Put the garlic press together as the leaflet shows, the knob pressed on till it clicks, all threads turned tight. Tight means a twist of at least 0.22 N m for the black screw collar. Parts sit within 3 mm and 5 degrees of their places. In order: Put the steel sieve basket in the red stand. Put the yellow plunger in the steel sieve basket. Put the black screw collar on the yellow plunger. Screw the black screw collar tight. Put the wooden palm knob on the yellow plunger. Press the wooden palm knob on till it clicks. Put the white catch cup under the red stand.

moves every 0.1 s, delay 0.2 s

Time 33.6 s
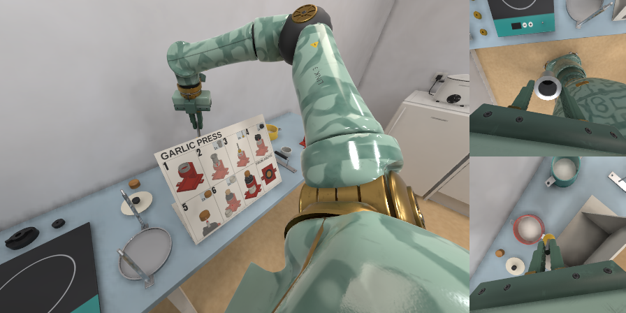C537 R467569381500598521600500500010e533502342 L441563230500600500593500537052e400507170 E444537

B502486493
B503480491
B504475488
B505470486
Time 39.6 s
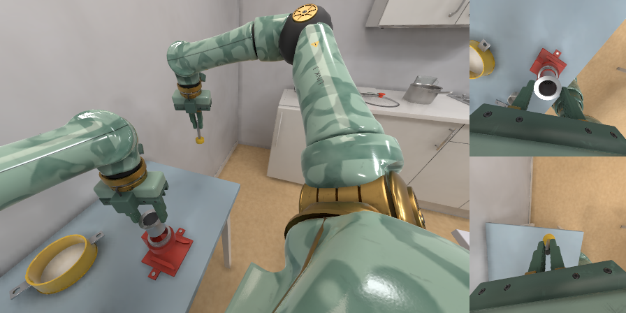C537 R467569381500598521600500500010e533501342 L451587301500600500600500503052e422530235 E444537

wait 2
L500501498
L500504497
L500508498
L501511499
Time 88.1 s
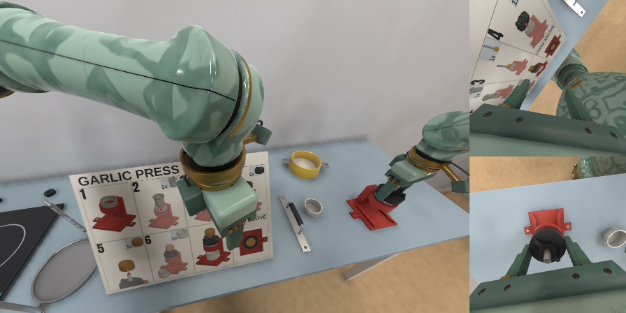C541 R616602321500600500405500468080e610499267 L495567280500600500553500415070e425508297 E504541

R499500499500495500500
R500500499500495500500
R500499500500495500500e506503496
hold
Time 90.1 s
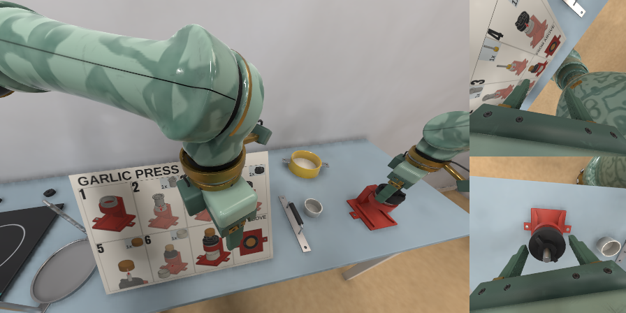C541 R616602321500600500412500452080e614501265 L495567280500600500553500415070e425508297 E504541

R499500499500499500500e504503498
R499500499500497500500e507505496
R500499499500492500500e508506495
R501499499500475500500
R500499500500459500500
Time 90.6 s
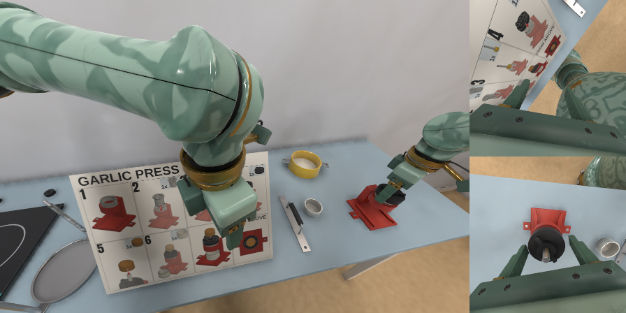C541 R616603321500600500415500447080e617503263 L495567280500600500553500415070e425508297 E504541

R500500500500452500500
R500500499500450499500
R500499499500450499500
R499499499500450500500
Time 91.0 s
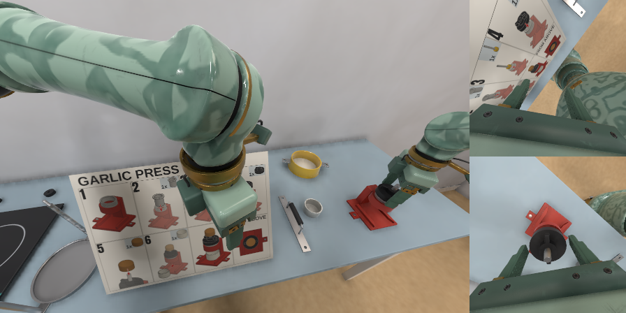C541 R616603321500600500469500405080e622509260 L495567280500600500553500415070e425508297 E504541

R500500500500450500500
R500500500500451500500
R500500499500451500500
R500499499500450500500
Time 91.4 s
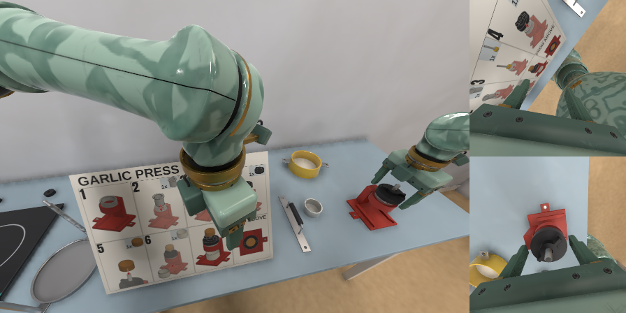C541 R616602321500600500552500415080e626515257 L495567280500600500553500415070e425508297 E504541

R500500499500450500500
R500500500500450500500
R499500500500450500500
R499499500501450500500
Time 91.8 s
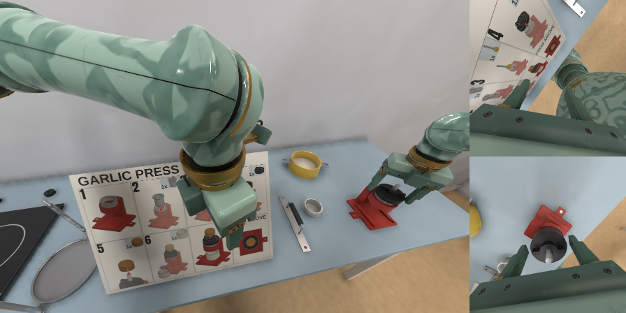C541 R616603321500600500594500466080e629519255 L495567280500600500553500415070e425508297 E504541

R500499499501450500500
R500500499500451499500
R500500500500451499500e503510499
R499499500500450500500
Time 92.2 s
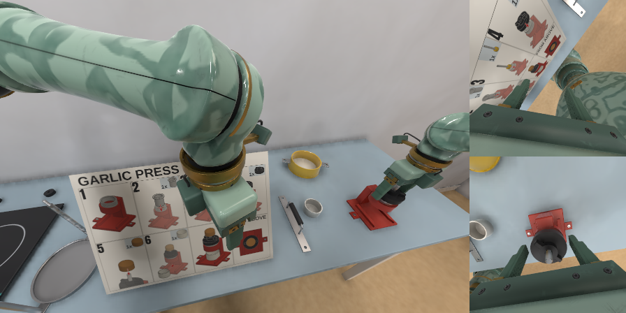C541 R616603321500600500587500550080e631523254 L495567280500600500553500415070e425508297 E504541

R500499499500450500500
R500499499501450500500
R500500500501450500500e500500500
R500500500500450499500
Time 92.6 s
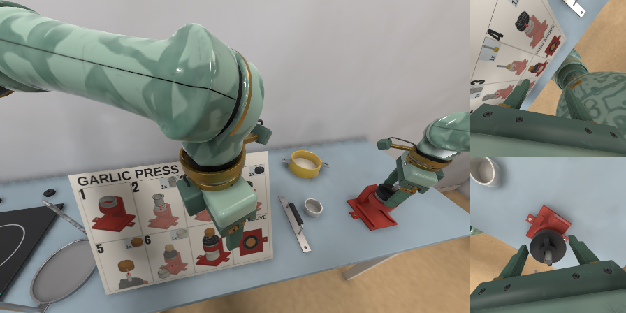C541 R616602320499600500528500596080e632526253 L495567280500600500553500415070e425508297 E504541

R500499500500450499500
R500500499500451500500e500500499
R500500499501451500500
R499499500501454500500e499496500
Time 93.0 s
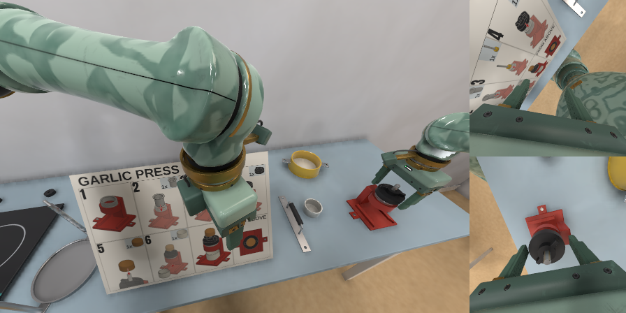C541 R616603321500600500454500589080e632526254 L495567280500600500553500415070e425507297 E504541

R500499500500471500500
R500499500500490500500
hold
hold
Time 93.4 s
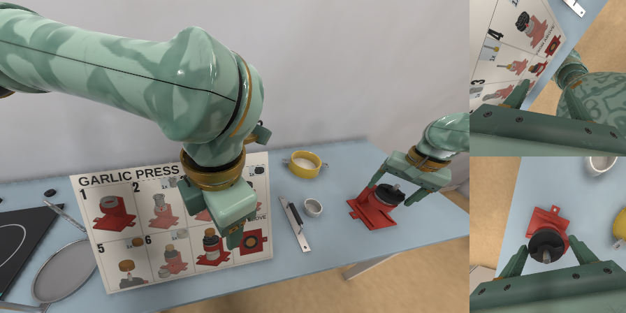C541 R616603321500600500425500567080e631526254 L495567281500600500553500415070e425508297 E504541

R500499499500501500477
hold
hold
hold
R498499501501503500500
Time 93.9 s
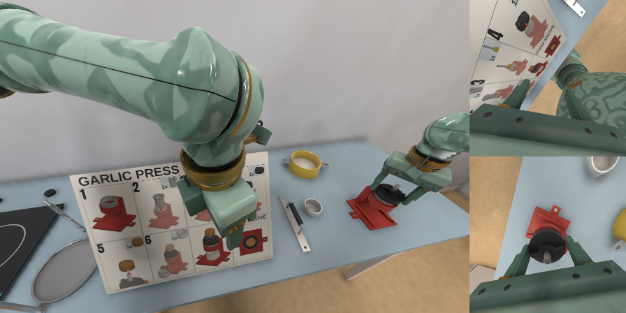C541 R616603321500600499426500567064e631525254 L495567280500600500553500415070e425508297 E504541

R498499501501522500500
R498500501500542500504
R498500501500551501500
R498500501500553501500
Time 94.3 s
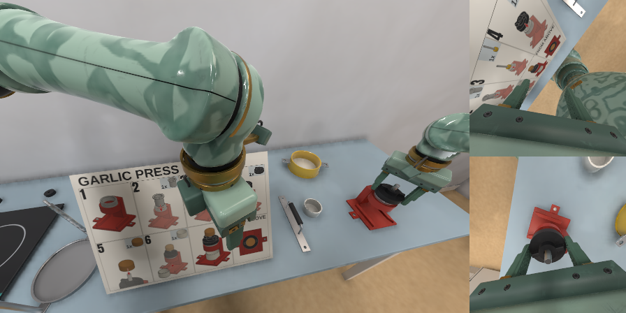C541 R616603321500600500451501587064e631524255 L494567281500600500553500415070e425508297 E504541

R498500501500553501500
R498500501500553501500e496492503
R498500501500553500500
R498500501500553500500
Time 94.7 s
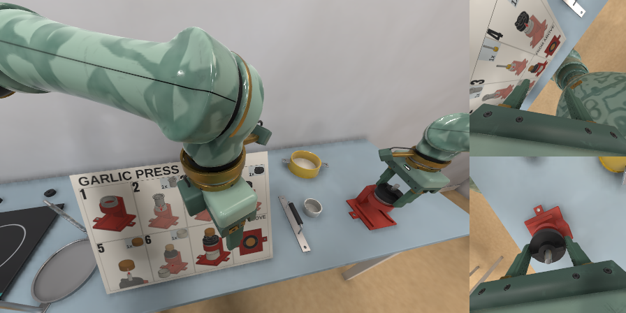C541 R616603321500600500519500598064e629519256 L495567281500600500553500415070e425508298 E504541

R498500501500553501500
R498500501501553501500
R498500501501553501500
R498500501500553501500
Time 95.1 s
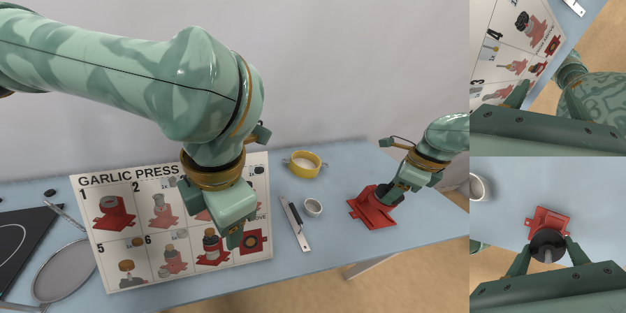C541 R616603321500600500589500545064e626514258 L495567280500600500553500415070e425508297 E504541

R498500501500553501500
R498500501500553501500e493492505
R498500501500553501500e497497502
R498500501500553501500e498498501
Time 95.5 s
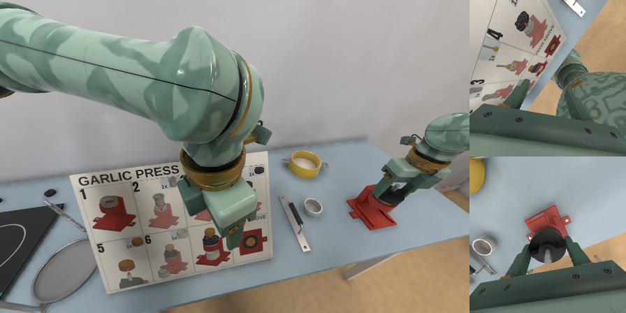C541 R616603320500600500597500477064e622508260 L495567280500600500553500415070e425508297 E504541

R498500501501552501500e500500500
R498500501501553501500e502502499
R498500501501553501500e503503498
R498500501501553501500e501501499
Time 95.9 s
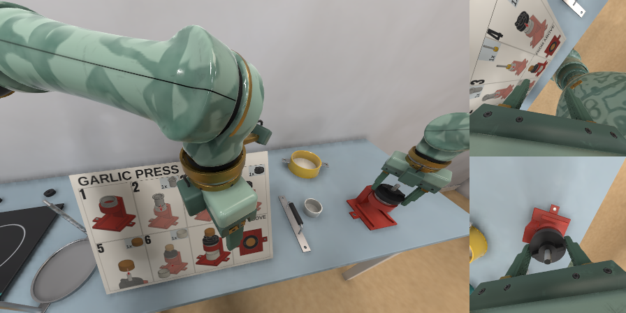C541 R616603320501600499543499410064e621508261 L495567280500600500553500415070e425508297 E504541

R498500501501553501500e499499501
R498500501501553501500e499499501
R498500501501553501500
R498500501501553501500
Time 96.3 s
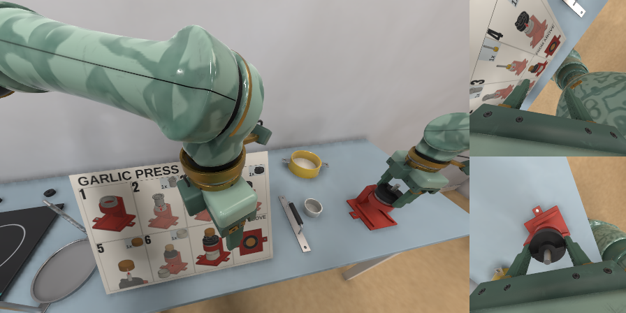C541 R616603320501600499474499403064e621508261 L495567280500600500553500415070e425508297 E504541

R498500501501553500500
R497500501500549500500e471480518
R498500502500531500500
hold
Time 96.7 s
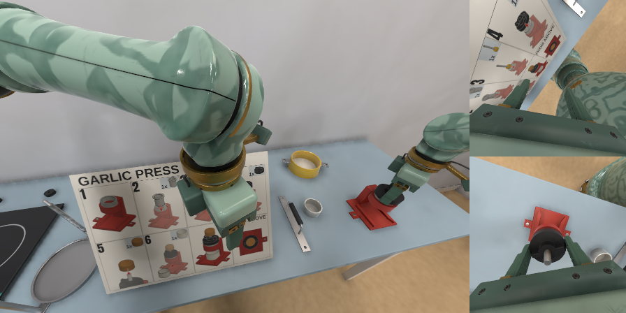C541 R616603320500600500413500451064e612501266 L494567280500600500553500415070e425508297 E504541

R498500501501502500500
hold
hold
R499499500500500500500
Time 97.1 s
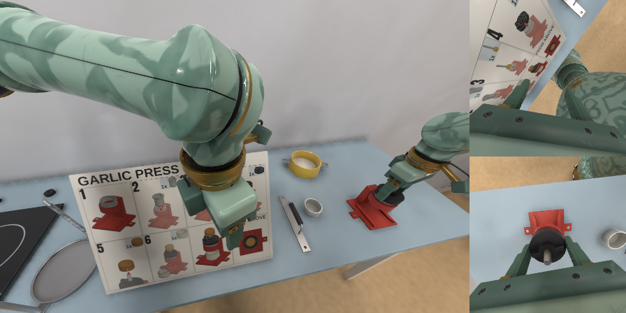C541 R616603320500600499406500467064e610499267 L495567280500600500553500415070e425508297 E504541

hold
hold
hold
R500499500
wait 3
R499499500500500500516
hold
R498500501501499500500
R498500501501497500500
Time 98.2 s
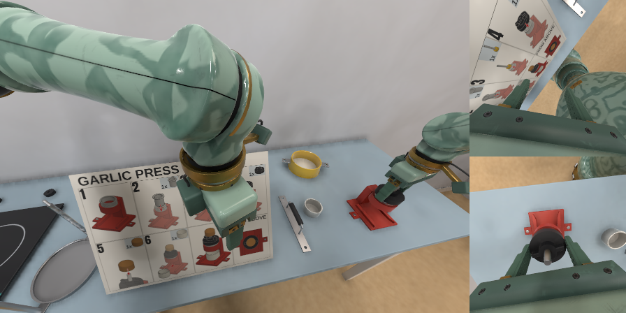C541 R616603320500600499406500467080e610499267 L495567280500600500553500415070e425508297 E504541

R499500500500495500500
R500500499500495500500
R500499499500496500500e505503497
R500499500e505503497
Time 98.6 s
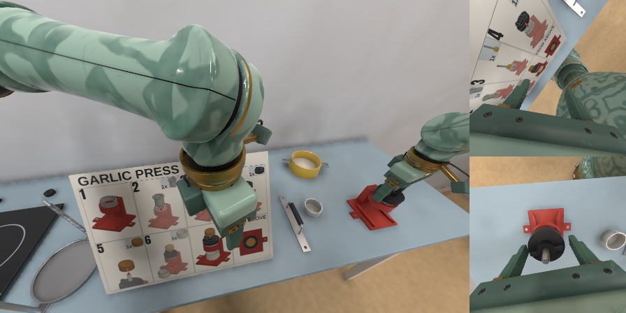C541 R616603321500600500408500462080e611500267 L495567280500600500553500415070e425508297 E504541

R500499500500499500500
R500500499
hold
hold
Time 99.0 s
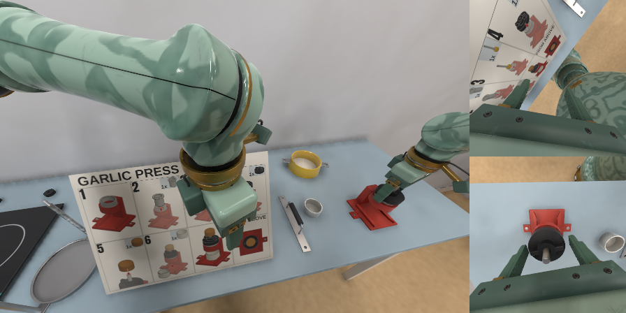C541 R616603321500600500409500459080e612500266 L495567280500600500553500415070e425508297 E504541

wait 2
R500499500500499500500
R500499500500497500500e505504498
R500500499500495500500e507505496
R500500499500495500500e505503497
R500499500500495500500
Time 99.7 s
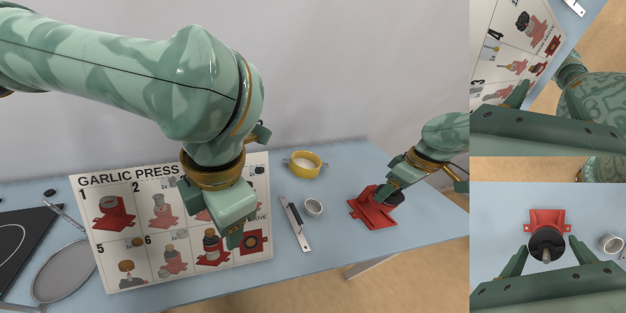C541 R616603321500600500411500454080e614501265 L495567280500600500553500415070e425508297 E504541

hold
hold
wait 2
R499499499500499500500
R499499499500497500500
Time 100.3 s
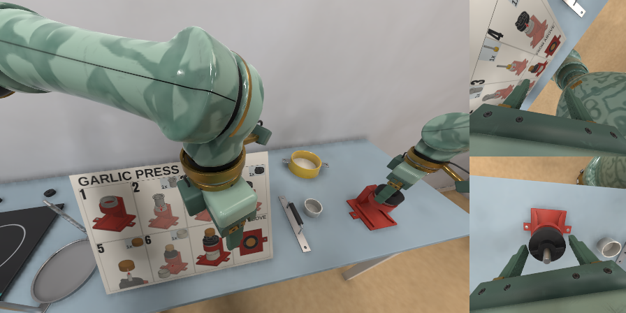C541 R616603321500600500413500452080e615502265 L495567280500600500553500415070e425508297 E504541

R500500499500492500500
R500500499500474500500
R500500499500457500500
R500499500500450500500
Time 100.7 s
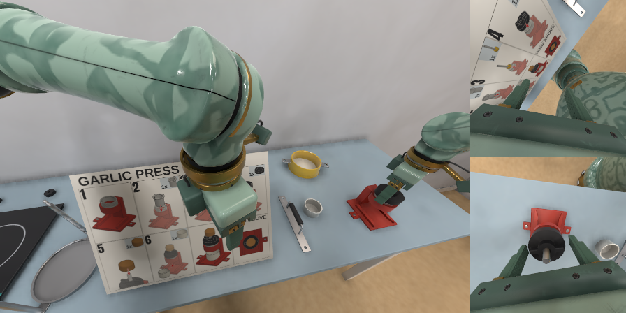C541 R616603321500600500419500442080e617504264 L495567280500600500553500415070e425508297 E504541

R500499500501448500500
R500500500501448500500
R500500499500449499500
R500500499500449499500
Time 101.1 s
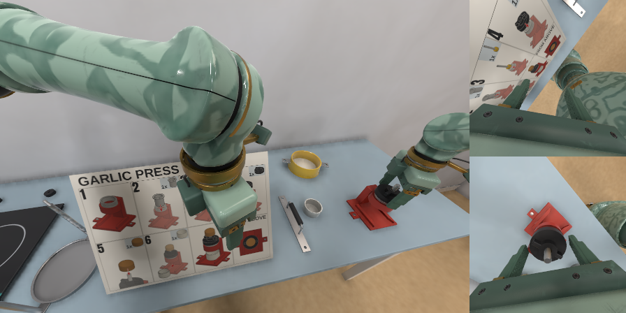C541 R615603321500600500493500400080e623510259 L495567280500600500553500415070e425508297 E504541

R500499499500448500500
R500499499500448500500
R500500500500449500500
R500500500500449500500e507515496
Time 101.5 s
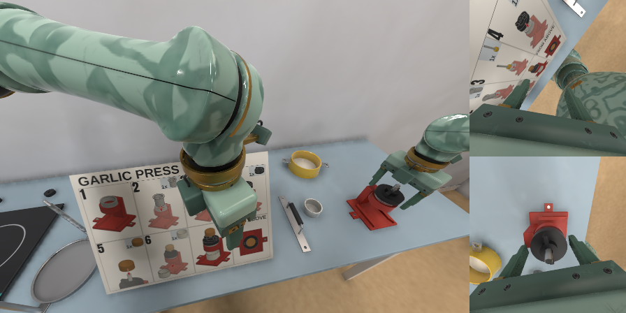C541 R616603321500600500558500419080e627516257 L495567280500600500553500415070e425508297 E504541

R500499500500448500500
R500500499500448499500
R499500499501448499500
R499499499500448500500
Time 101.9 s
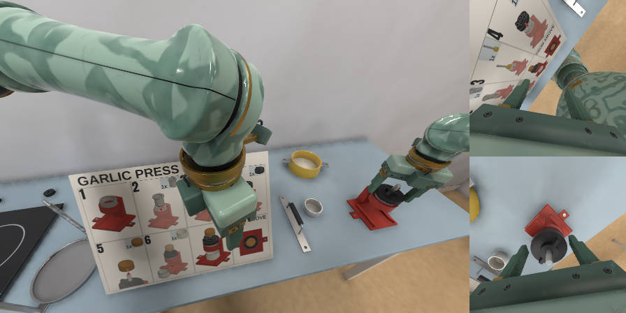C541 R616603321500600500600500495080e630521255 L495567280500600500553500415070e425507297 E504541

R500500500500449500500
R500500500500449500500e504512498
R500500499500448500500
R500499499501448500500e501501498
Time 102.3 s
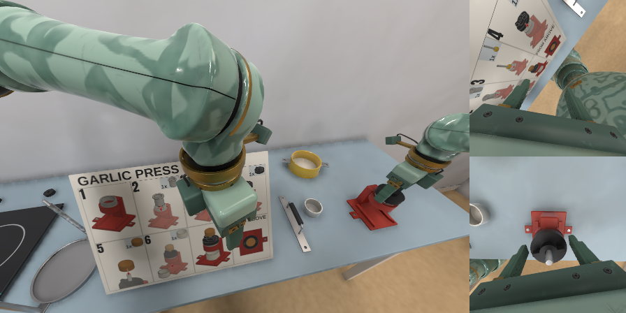C541 R616603321500600500573500568080e631525254 L495567280500600500553500415070e425507297 E504541

R500499500501448499500
R499499500500448499500
R500500499500449500500e500501500
R500500500500449500500
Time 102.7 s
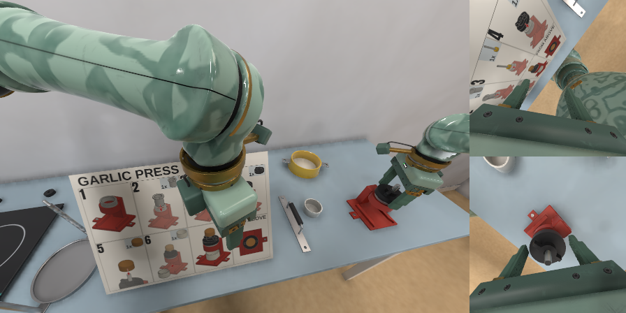C541 R616603321500600500502500600080e632526254 L495567280500600500553500415070e425508297 E504541

R500499500501452499500e499498501
R500499499501470500500
R499499499500490500500
hold
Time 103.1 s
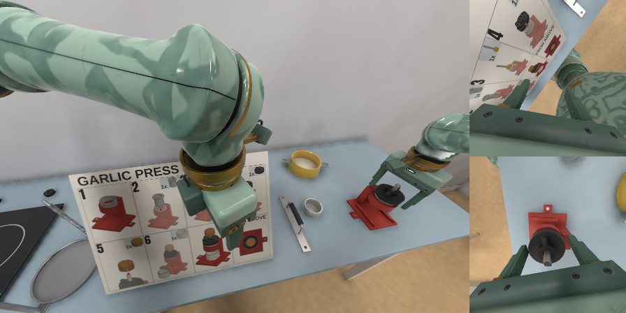C541 R616603321500600500443500582080e632526253 L495567280500600500553500415070e425507297 E504541

R500500500500500500500
hold
hold
R500499499500500500477
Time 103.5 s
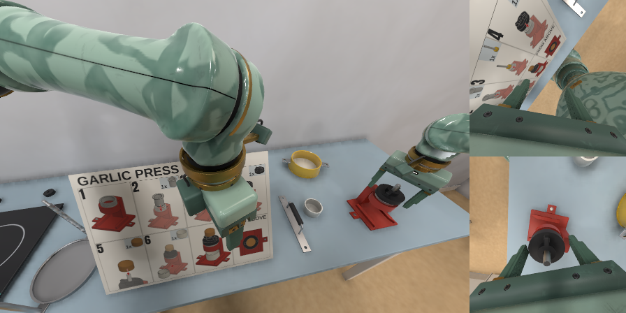C541 R616603321500600500440500580080e631526254 L495567280500600500553500415070e425507297 E504541

hold
hold
hold
R499499501500504500500
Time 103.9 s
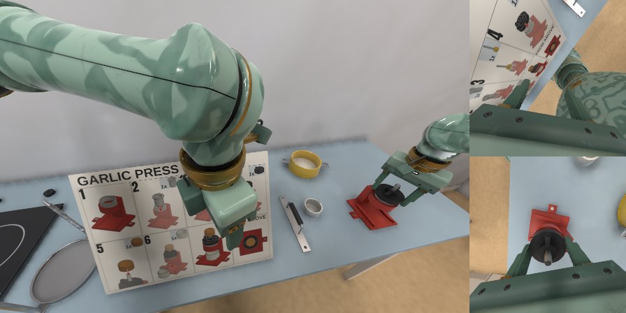C541 R616603320500600499440501580063e631526254 L494567280500600500553500415070e425507297 E504541

R499499501500523500500
R499499501501543500500
R499499501500551500500
R499499501500553501500
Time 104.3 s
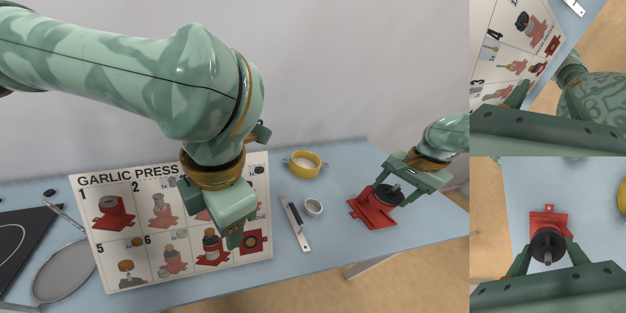C541 R616603320500600500470501595063e631524254 L495567280500600500553500415070e425507297 E504541

R499499501500553501500e497493502
R499499501500553500500
R499499501500553500500
R498499501500553500500
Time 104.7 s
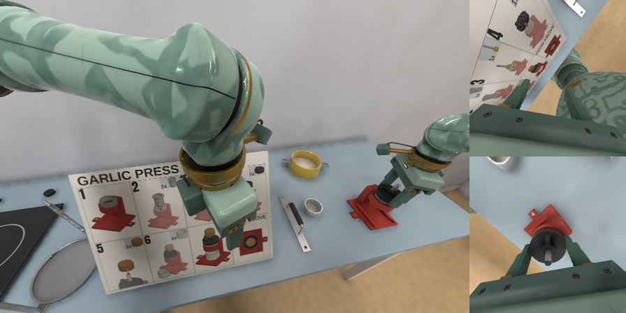C541 R616603320500600499556500583063e629520255 L494567280500600500553500415070e425507297 E504541

R498499501501554500500
R498499501501554501500
R498499501500553501500
R498499501500553501500
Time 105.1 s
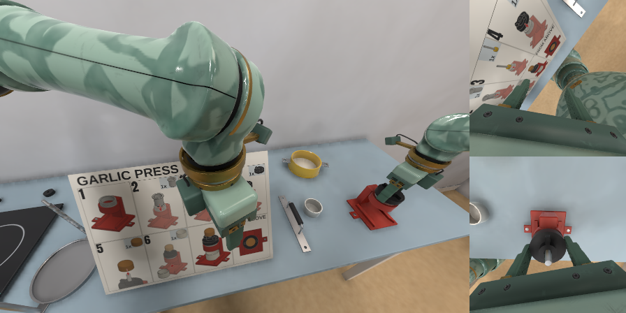C541 R616603320500600500599500516063e626514258 L494567280500600500553500415070e425507297 E504541

R498500501500554501500e491488506
R498500501500554501500
R498499501501553501500e495494503
R498500501501553501500e500499499
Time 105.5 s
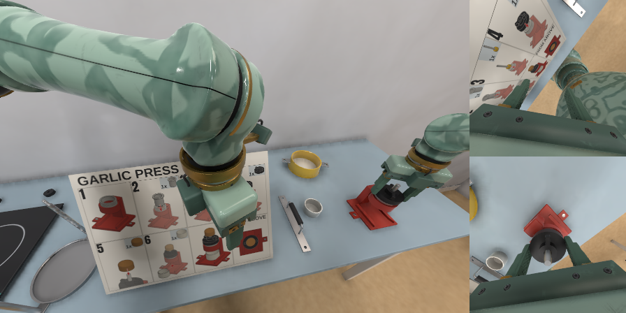C541 R616604321500600500580499440063e621508261 L495567280500600500553500415070e425508297 E504541

R498499501501553501500e502502499
R498499501501553501500e502502499
R497499501501554501500e500500500
R497499501501554501500e500500500
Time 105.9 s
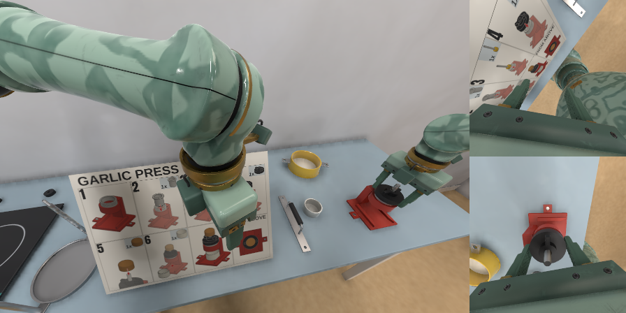C541 R616604320501600499512499401063e621508261 L494567280500600500553500415070e425508297 E504541

R497500501501553501500e498498501
R497500501501550501500
R497499502501538501500
R498499502501525500500
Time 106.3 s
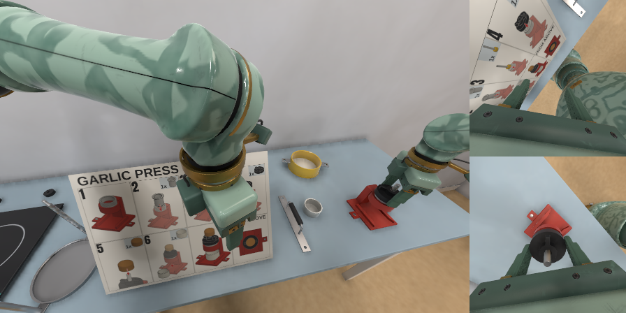C541 R616603320500600499446500416063e619506262 L494567280500600500553500415070e425507297 E504541

R498499502501515500500
R498499502501510500500
hold
hold
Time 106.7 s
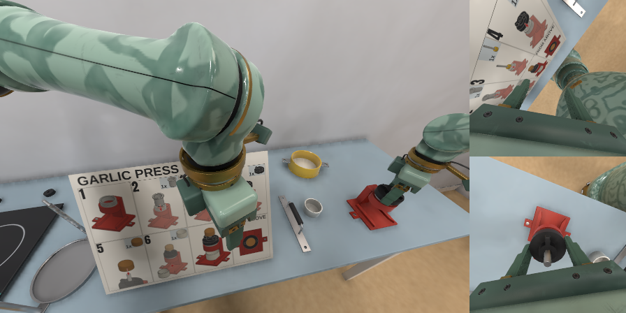C541 R616603320500600499425500434063e617504263 L494567280500600500553500415070e425507297 E504541

R498499502501503500500
R498499502501505500500
R498499502501506500500
R498499502501505500500
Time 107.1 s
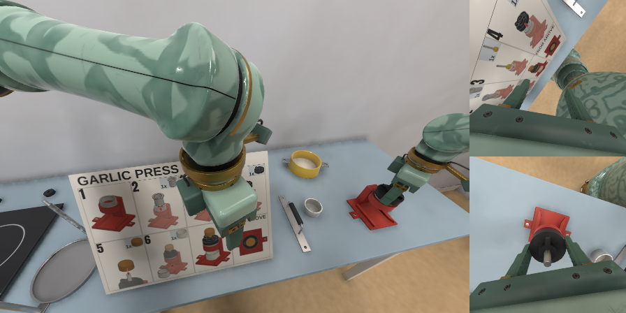C541 R616604320500600499423500437063e616504264 L494567280500600500553500415070e425507297 E504541

R498499502501504500500
hold
hold
R499499500500500500500
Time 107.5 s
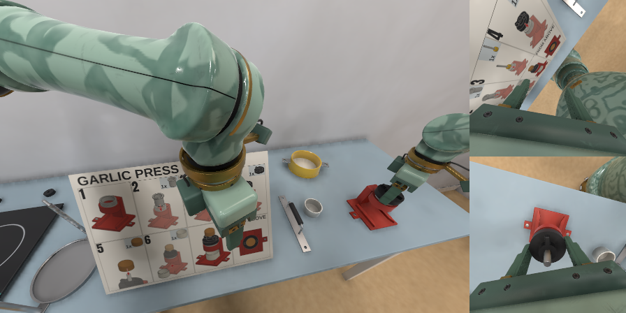C541 R616603320501600499421500439063e616503264 L494567280500600500553500415070e425507297 E504541

hold
hold
hold
R500499500
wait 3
R499499500500500500519 L500500500500500500490
R499499501501501500500
R498499501
hold
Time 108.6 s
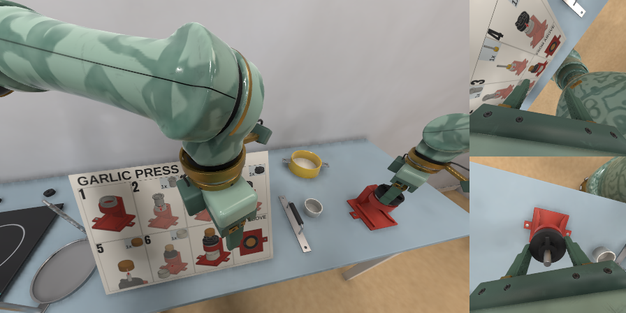C541 R616603320501600500421500439083e616503264 L495567280500600500553500415070e425507297 E504541

L500499499
hold
hold
R500499500
